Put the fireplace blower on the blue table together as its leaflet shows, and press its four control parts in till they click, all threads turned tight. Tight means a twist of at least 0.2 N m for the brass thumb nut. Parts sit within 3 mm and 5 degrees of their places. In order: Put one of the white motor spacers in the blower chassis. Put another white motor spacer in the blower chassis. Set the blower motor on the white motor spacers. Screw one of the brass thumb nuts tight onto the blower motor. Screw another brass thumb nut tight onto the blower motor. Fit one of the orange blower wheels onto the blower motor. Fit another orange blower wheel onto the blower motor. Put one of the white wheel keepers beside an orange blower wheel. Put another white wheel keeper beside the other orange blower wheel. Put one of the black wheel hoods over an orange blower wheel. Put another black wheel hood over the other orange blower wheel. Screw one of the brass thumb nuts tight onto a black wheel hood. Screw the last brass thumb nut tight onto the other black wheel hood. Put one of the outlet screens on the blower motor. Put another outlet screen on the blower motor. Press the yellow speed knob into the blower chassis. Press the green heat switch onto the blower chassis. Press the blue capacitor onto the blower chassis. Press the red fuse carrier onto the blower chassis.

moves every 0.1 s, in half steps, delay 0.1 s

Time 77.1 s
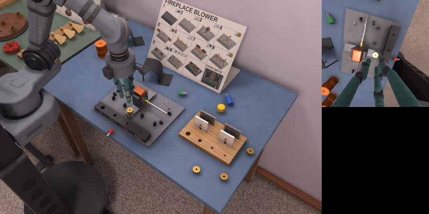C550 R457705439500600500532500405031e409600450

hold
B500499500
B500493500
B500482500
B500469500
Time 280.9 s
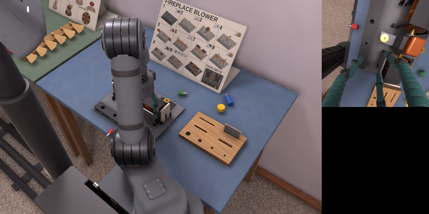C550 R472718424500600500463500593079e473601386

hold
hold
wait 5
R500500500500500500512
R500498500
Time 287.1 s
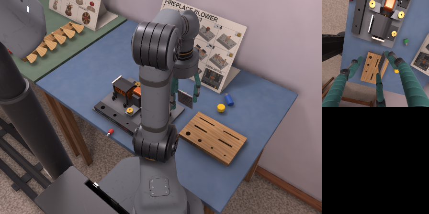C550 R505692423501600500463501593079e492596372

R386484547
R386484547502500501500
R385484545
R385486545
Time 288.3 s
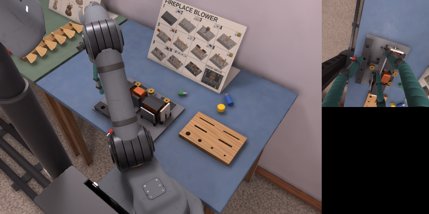C550 R440700450501600499463501593079e458610398

R504552500
R504528500
hold
hold
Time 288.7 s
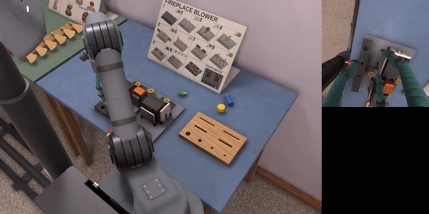C550 R440712450500600500463500593079e457612400

hold
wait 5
R500502500
R500508500
R500512500
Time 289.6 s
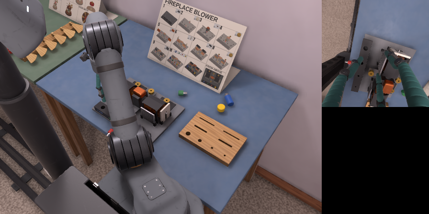C550 R440712450500600500463500593079e457612400

R500512500
R501510498
R502512501
R502512501
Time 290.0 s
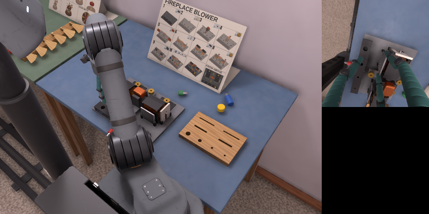C550 R440714450500600500463500593079e457613401

R500512500
R500510500
R500510500
R500510500
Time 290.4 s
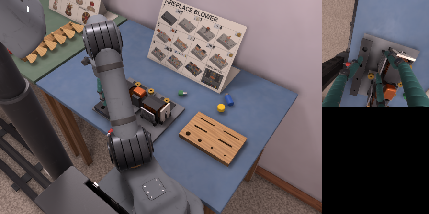C550 R440717450500600500463500593079e457614402

R500510500
hold
R500502500
hold
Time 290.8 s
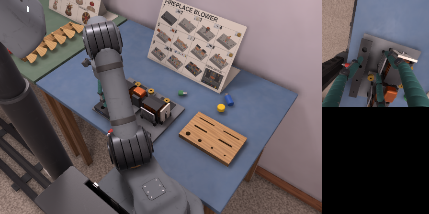C550 R440719450500600500463500593079e456614403

hold
R502502501500500500512
R502500501
hold
hold
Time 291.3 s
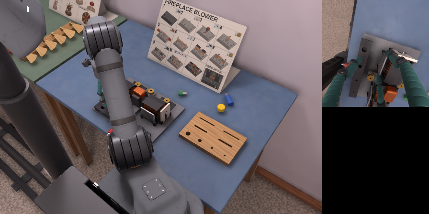C550 R441719450500600500463500593089e456614403

hold
hold
hold
R500474500
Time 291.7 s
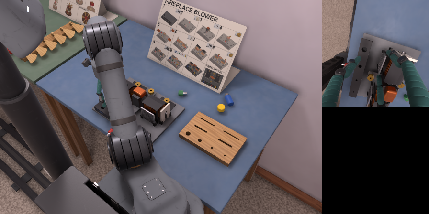C550 R441719450500600500463500593091e456614403

R502448501
R515436500
R536436498
R573454496
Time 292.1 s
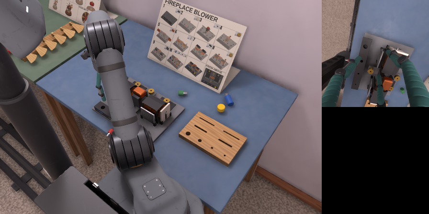C550 R443708450500600501463499593091e458611399

R609476494
R626492495
R626498495
R624502494e560494497
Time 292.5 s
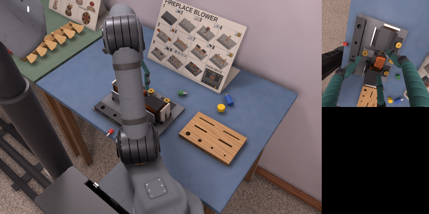C550 R467703449500600501463499593091e471606396

R625504492498500499460
R623504491498500499460
R625504492498502499460
R626504495500502500460
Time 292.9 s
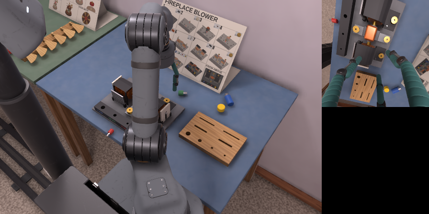C550 R494703447499600500463500593084e486604395

R624506494501500498466
R624508494
R622510493
R622516493
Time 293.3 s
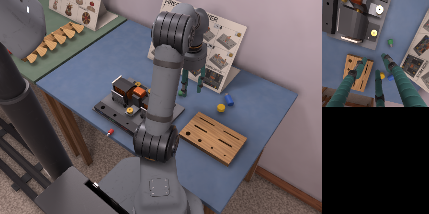C550 R521705446500600500463500593050e501605396

R621526492
R609542494
R591554495
R555554497
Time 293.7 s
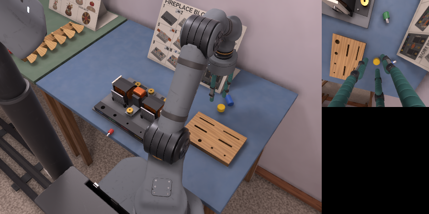C550 R544711444499600500463500593047e519611400

R522546499
R502526501
R497508501
hold
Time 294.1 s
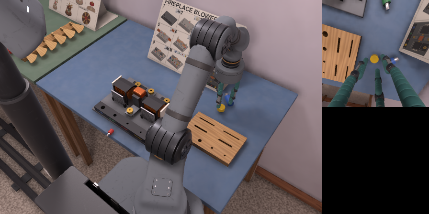C550 R551720444500600500463500593047e525616403

hold
R500500500
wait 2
R499516497
R498532495499502502500
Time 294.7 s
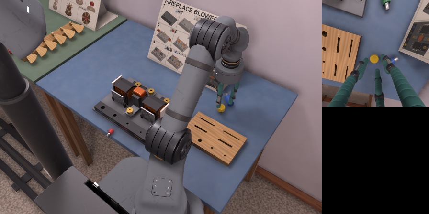C550 R552720444500600500463500593047e525615403

R497538497
R499534497500500500472
R499520497
R501508498
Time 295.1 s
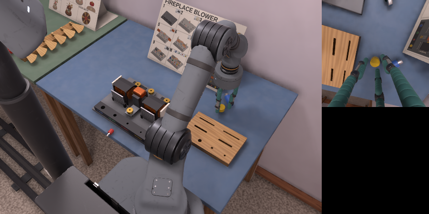C550 R551728443499600500464500593046e527618405

hold
hold
R500500500
hold
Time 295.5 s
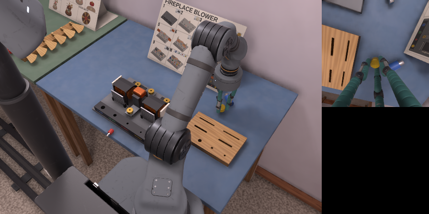C550 R551729443500600500464500593030e527619405

R498496499
R494476500
R484452496500502500500
R451442482500512500500
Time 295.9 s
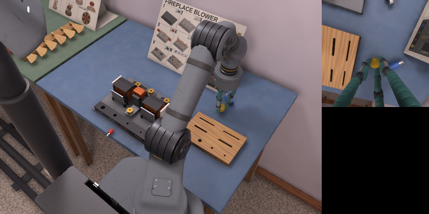C550 R551727443500600500464500593030e526617404

R416444467498526499500
R395452460498540499500
R391458460497554501500
R392464458497566501500
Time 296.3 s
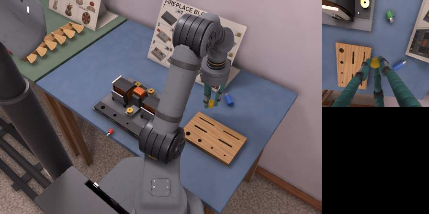C550 R535715437500600501482499598030e512607395

R390468458497574501500
R388470457497578501500
R386470456497582501500
R386474456497580501500
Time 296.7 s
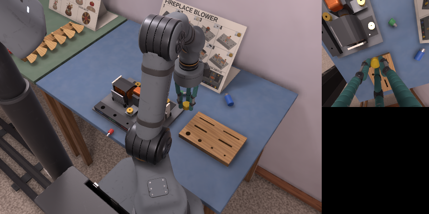C550 R514708429500600501528499596030e492600383

R386480456497576501500
R385494458497568501500
R389510459497558501500
R406540465500544500500
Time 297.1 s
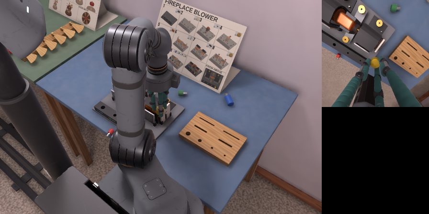C550 R486703418500600501580499559030e475597371

R429564472500532500500
R461564484499518502500
R487550495
R500526500
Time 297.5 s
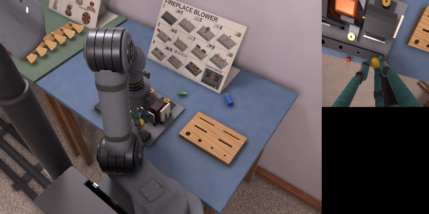C550 R470715412501600500593499538030e467598372

hold
R500500500
hold
R500500500
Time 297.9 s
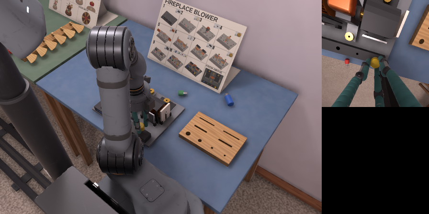C550 R470718412500600501593500537030e467599375

hold
hold
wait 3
R498502499
R498508499
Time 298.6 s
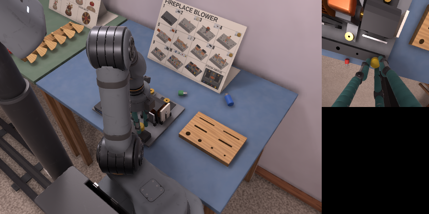C550 R470718412500600500593500537030e467599375

R500510500
R500510500501500498500
R501512498
R501512498
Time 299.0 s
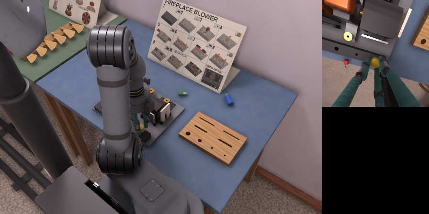C550 R470720412500600501593499537030e467600377

R500508500
R500504500
hold
hold
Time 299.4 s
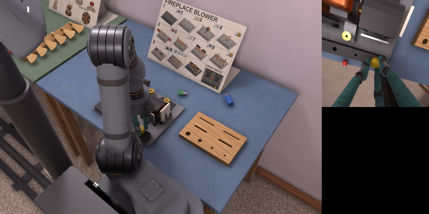C550 R470722411501600501593499537030e467600378

R502504501
R502508501
R500510500
R500510500
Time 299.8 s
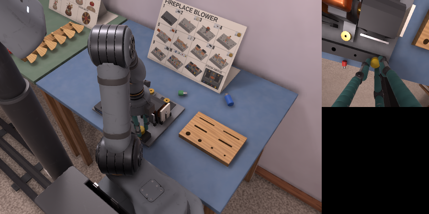C550 R470723411500600501593499537030e467601379

R500508500
R500510500
hold
R500510500
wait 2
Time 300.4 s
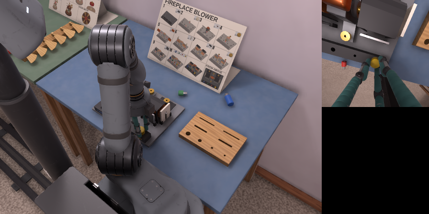C550 R470724411501600501593499537030e467601380

R500512500e495510507
R500514500e494512508
Re498508510
hold
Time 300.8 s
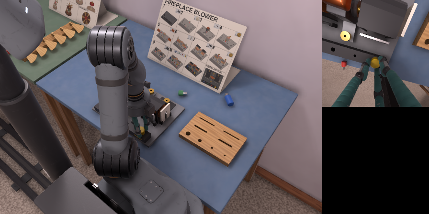C550 R470724411500600501593499537030e467602379

hold
R502506501
R502500501
R502498501
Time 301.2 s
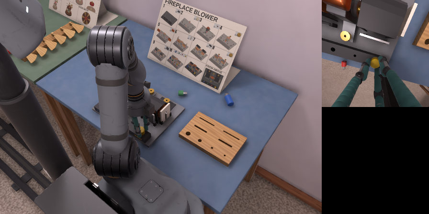C550 R470724411500600501593499537030e466602379

R502496501498500499511
hold
hold
R498498499
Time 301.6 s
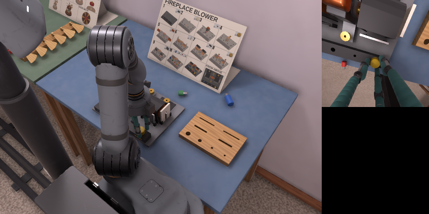C550 R470723411501600500593499537039e467601379

hold
hold
hold
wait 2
R500478500
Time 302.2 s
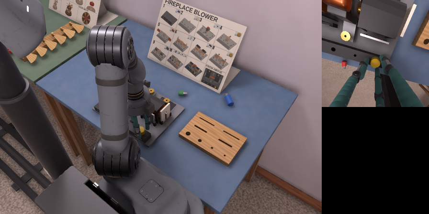C550 R470723411501600500593499537041e466601379

R501454503
R507430509500498500500
R515420521500494500506
R532428548498488499500
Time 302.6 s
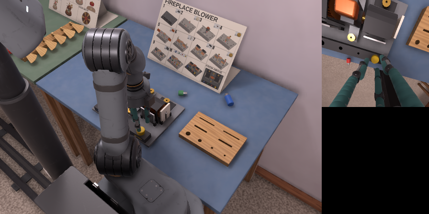C550 R471712413501600501592499538041e466598372

R548448572498482499500
R558474590496476498500
R562494596497470497500
R562508596499468497500
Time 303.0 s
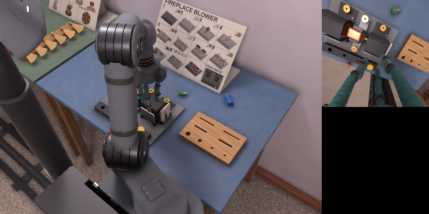C550 R481702429502600499585498552047e472599377

R562516596501466498500
R564522595502466496500
R564526595502466496500
R561528593501470498500
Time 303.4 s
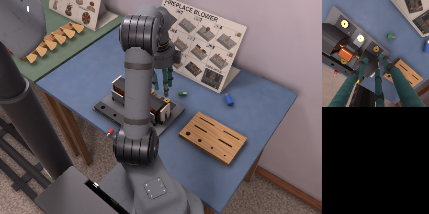C550 R495705450505600499570497572047e482606396

R561532593501474498500
R557538585502482496500
R549544573503488499500
R532544548
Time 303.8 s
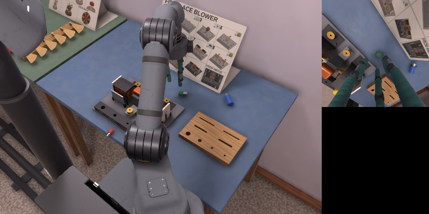C550 R507712469507600498557498582047e492620414

R518538523503496499500
R508522508
hold
hold
